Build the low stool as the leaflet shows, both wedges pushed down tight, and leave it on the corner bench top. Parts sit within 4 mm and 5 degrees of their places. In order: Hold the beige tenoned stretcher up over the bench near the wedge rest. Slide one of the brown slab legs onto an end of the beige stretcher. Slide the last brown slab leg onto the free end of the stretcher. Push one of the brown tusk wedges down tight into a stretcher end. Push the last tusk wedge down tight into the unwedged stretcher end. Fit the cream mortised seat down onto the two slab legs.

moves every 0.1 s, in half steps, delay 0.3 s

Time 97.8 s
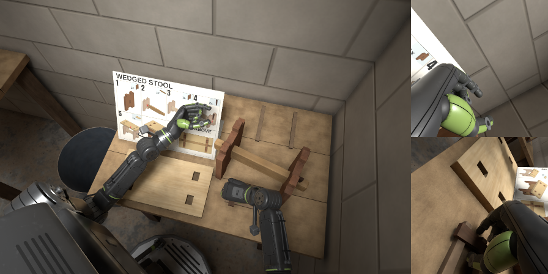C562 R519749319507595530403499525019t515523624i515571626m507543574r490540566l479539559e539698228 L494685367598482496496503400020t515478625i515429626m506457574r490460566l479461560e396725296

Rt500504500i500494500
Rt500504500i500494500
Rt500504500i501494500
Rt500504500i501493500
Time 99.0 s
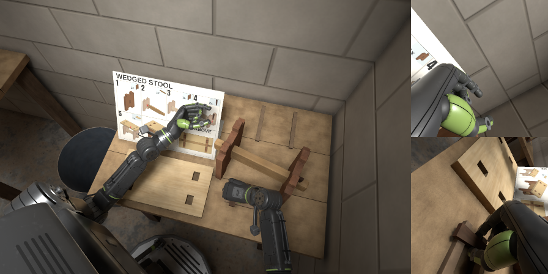C562 R519749319507595530403499526005t515531624i516559626m507543571r490540563l479540557e539698228 L494685367598482496496503400020t515478625i515429626m506457574r490460566l479461560e396725296

hold
Rm500500497r500501497l500500498 Le487496515
Le474492529
Rm500500497r500501498l500501498 Le472492532
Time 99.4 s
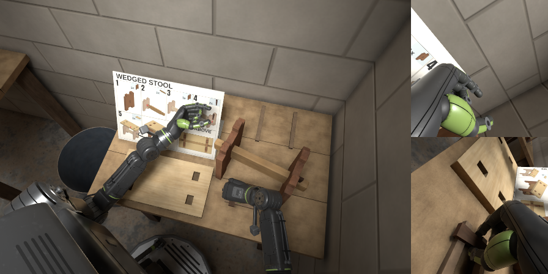C562 R519749319507595530403499526005t515532624i516559626m507543567r490540560l479540554e539698228 L494685367598482496496503400020t515478625i515429626m506457574r490460566l479461560e396725296

Le476492530
Le478490526
Rm500501499r499501499l500501499 L499498497e479488525
L499500497e480488526
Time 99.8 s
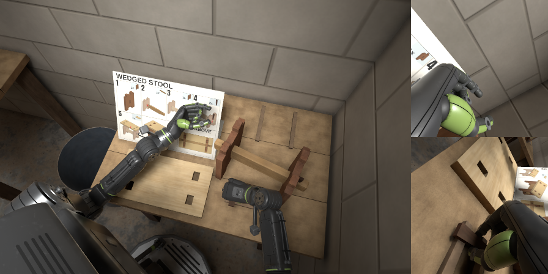C562 R519749319507595530403499525005t515532624i516559626m507543564r490541557l479540552e539699228 L494685367598482496497503400020t515478625i515429626m506457574r490460566l479461560e392724300

Le480490526
Le482488527
Le482488527
Le484486528
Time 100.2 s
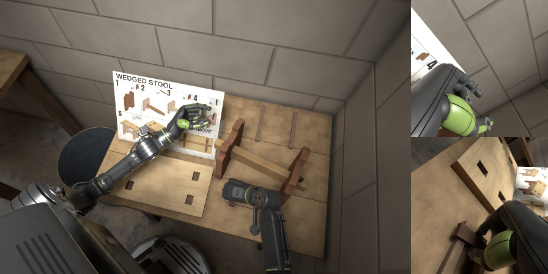C562 R519749319507595530403499526005t515532624i516559626m507544563r490542556l478542551e539698228 L494685367598482496496503400020t515478625i515429626m506457574r490460566l479461560e387722306

R499492497 L502492497497500501500
R499478497 L508482493495500501500e497486529
R500458496502502501500 L517470494490498501500
R501436491506502501500 L522458501484494500500
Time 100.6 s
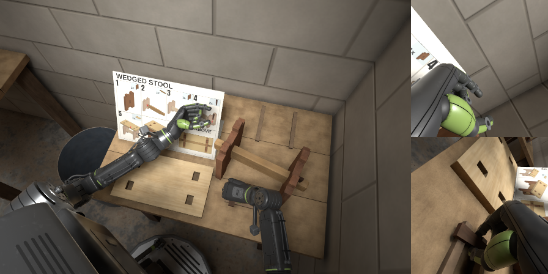C562 R519749319507595530403499525005t515532624i516559626m507544563r490542556l478542551e539699228 L494685367598482496497503400020t515478625i515429626m506457574r490460566l479461560e383719311

R500416484512504503500e526478467 L520464514476488498500
R500402477519508504500t502510497m500501500r500501499 L507480532473482494500
R502396473522510506500 L502476533475478490500
R501396475524510507500 L507456516479476488500e576514484
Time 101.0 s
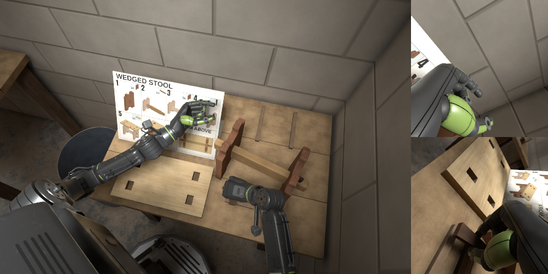C562 R519738318507594533404498527005t515532624i516559626m507544563r490542556l478542551e542696226 L498678367598482501500493400020t515478625i515429626m506457574r490460566l479461560e385717317

R500396484525512510500 L516438496482478487500e591510483
R500396496523514511500 L519436483486482488500e589504482
R503400511521516515500 L517448482492486491500
R502402529521518519500 L510464487497492494500
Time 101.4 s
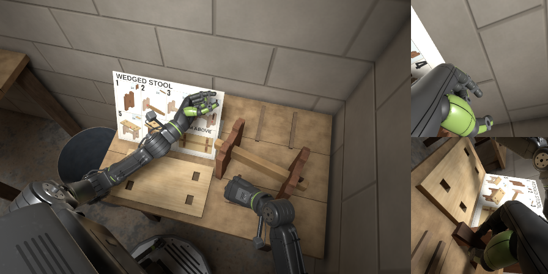C562 R519715314506587548406489533006t516532624i516559626m507545563r490543556l478542551e547692215 L499671373595476521515475404020t515478625i515429626m506457574r490460566l479461560e398719316

R503408543521520524500 L503480495498496496500
R501416554518520524500 L498490499
R500422560518520524500
R501424563518522524500
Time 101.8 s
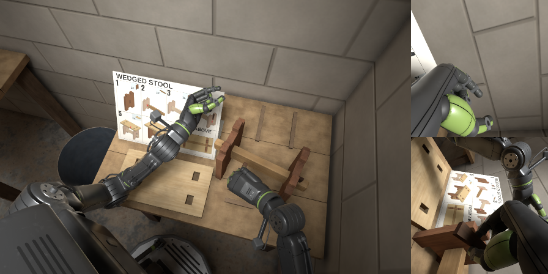C562 R520694318503579562413471541006t516532624i516559626m507545563r490543556l478542551e549689212 L503661371591472530521469407020t515478625i515429626m506457574r490460566l479461560e414720312

R501424563517522526500
R502424561517520526500
R501426558515520525500
R500426560516522523500
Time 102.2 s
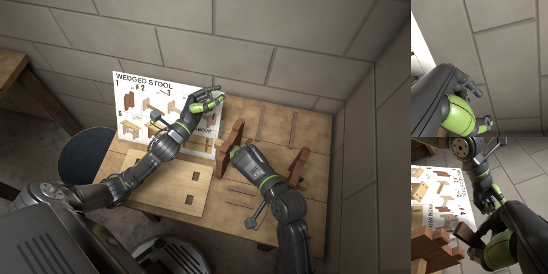C562 R520676332499570571428450548006t516532624i516559626m507545563r490543556l478542551e548689221 L503661371591472531521468408020t515478625i515429626m506457574r490460566l479461560e415719312

R499426562518522524500
R500424560518520524500
R500424560517522526500
R499426562517522526500
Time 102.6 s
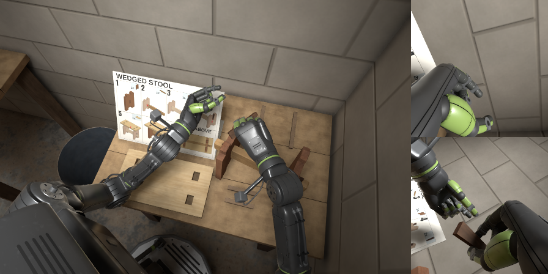C562 R521660345498561580448431551006t516532624i516559626m507545563r490543556l478542551e545689233 L503661371591471531521468408020t515478625i515429626m506457574r490460566l479461560e415719312

R500442560518522524500e465492561
R504464558518522524500e467498545
R504500553517522522500e447524539
R504540549518522520500e423554529
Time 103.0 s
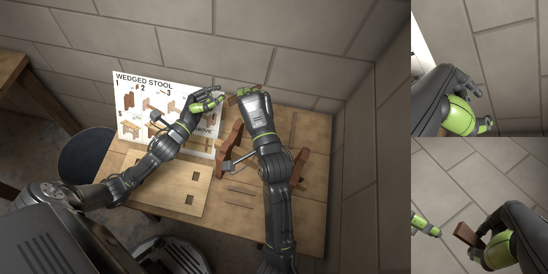C562 R521644360499550587471417547006t516532624i516559626m507545563r490543556l478542551e538688248 L502661371591471531521468408020t515478625i515429626m506457574r490460566l479461560e415719312

R505562540518520517500e416562518
R504564530514516512500e432550509
R503548518508510509500e457530503
R503532511508508507500e473516503
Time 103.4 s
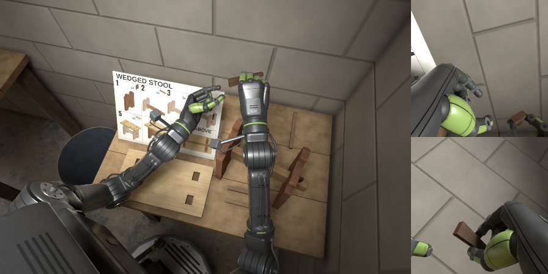C562 R523647372506538592492408539006t516532624i516559626m507545563r490543556l478542551e527693256 L502661371591471531521468408020t515478625i515429626m506457574r490460566l479461560e415719312

R501516505e483508502
hold
hold
R499498497
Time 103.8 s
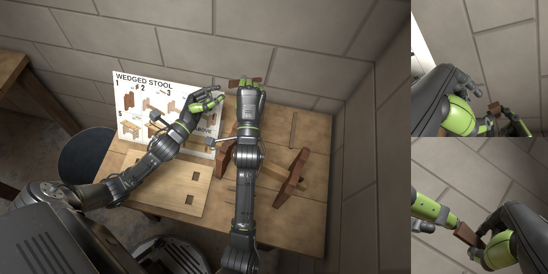C562 R524657376510533594501405533006t516532624i516559626m507545563r490543556l478542551e516700257 L502661371591471531521468408020t515478625i515429626m506457574r490460566l479461560e415719312

hold
L503498499
L510498506499500502500
L518496513498500503500
L526494515498500503500
L529494514498500503500e526484520
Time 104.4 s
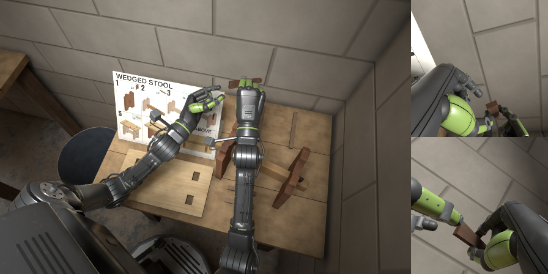C562 R524657376511532594501405533006t516532624i516559626m507545563r490543556l478542551e515701257 L503661371591472531521468408020t515478625i515429626m506457574r490460566l479461560e415719312

L529490510e527484518
L524490507e523488511
L520492502
L512494500
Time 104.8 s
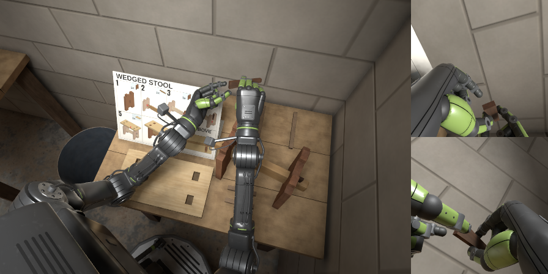C562 R524657376511532594501405533006t516532624i516559626m507545563r490543556l478542551e515701257 L508661375591474531522467408020t515478625i515429626m506457574r490460566l479461560e420717315

hold
hold
hold
Lt500494500i500506500
